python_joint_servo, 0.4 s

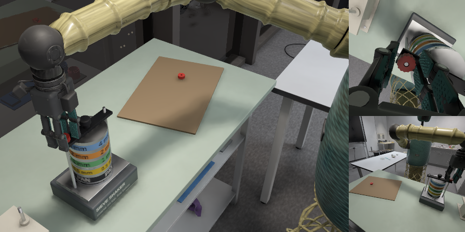R joints 106 -1 83 72 108 88 -109, 756 268 249, -1 0 -100, 0 -100 0, 36. Torso joints 603. Base. Camera 274 795 860, 28 -72 -64, -93 -37 1
arm.servo_j([1.847, -0.019, 1.441, 1.250, 1.881, 1.538, -1.900])
arm.gripper.move(0.036)
torso.move(0.603)
base.move(0.000, 0.000, 0.000)

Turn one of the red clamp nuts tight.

arm.servo_j([1.805, -0.016, 1.503, 1.251, 1.816, 1.583, -2.666])
